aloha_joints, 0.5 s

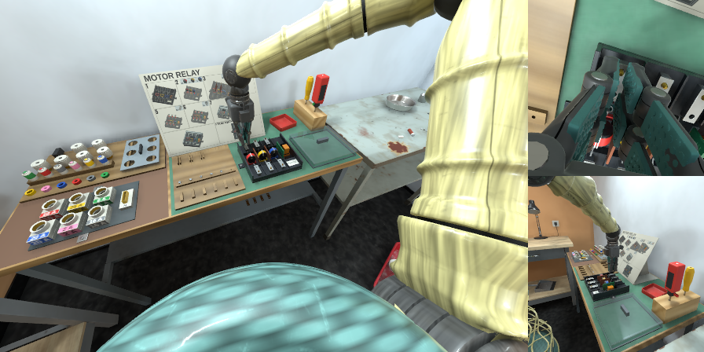R joints 134 25 47 105 -54 -64 47, 704 -67 72, -1 0 -100, 17 -99 -1, 8. Torso joints 435. Camera 128 -18 482, 66 -15 -74, -22 -98 0
[2.330, 0.438, 0.814, 1.840, -0.938, -1.113, 0.815, 0.07, 0.435]

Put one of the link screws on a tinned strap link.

[2.327, 0.433, 0.805, 1.834, -0.938, -1.113, 0.822, 0.00, 0.435]
